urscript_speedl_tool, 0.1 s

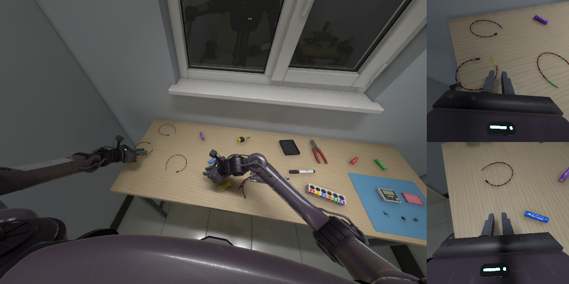R -33 637 334, -61 74 28, 41 0 91, 16. L -399 661 474, 44 64 63, 82 0 -57, 16. Camera 711, 0 77 63, 100 0 0

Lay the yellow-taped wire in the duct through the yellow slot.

speedl(in_tool([0.000, 0.000, 0.000, 0.00, 0.00, 0.00]), a=5) # right
rq_move(218) # right
speedl(in_tool([-0.005, -0.006, 0.001, 0.00, 0.00, 0.00]), a=5) # left
rq_move(219) # left
